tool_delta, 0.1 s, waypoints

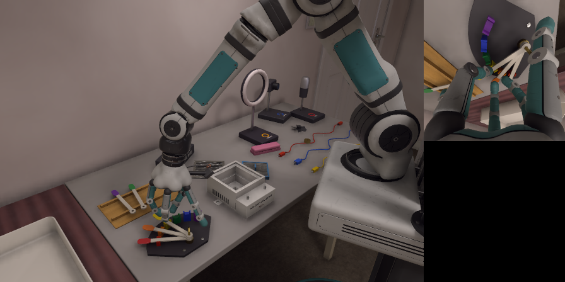R -118 545 639, -14 99 -10, -63 -17 -76, 24, tips 0 -18 146, 101 -33 139, 13 19 148, -11 16 146, -102 -33 138. Base. Camera 611, 0 46 89, 100 0 0

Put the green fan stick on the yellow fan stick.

R434490504511496511494t500503498i512496490m496494497r502498499l490497492 B500500500
